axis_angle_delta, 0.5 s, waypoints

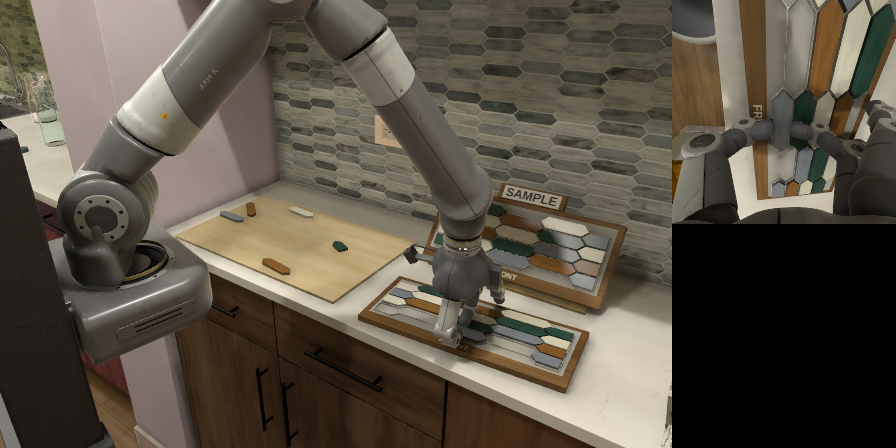R 523 -280 24, 12 3 -99, 95 29 13, 16, tips 0 -23 158, 30 110 168, 0 16 160, -30 110 168. Base. Camera -142 -779 620, 56 71 -43, 78 -63 -3

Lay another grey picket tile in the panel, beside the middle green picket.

position: 0.0 0.0 0.1; gripper: 2.2; thumb: 0.0 -0.3 0.0; index: 0.0 0.0 0.0; middle: 0.0 0.3 0.0; ring: 0.0 0.0 0.0
base: 0.0 0.0 0.0
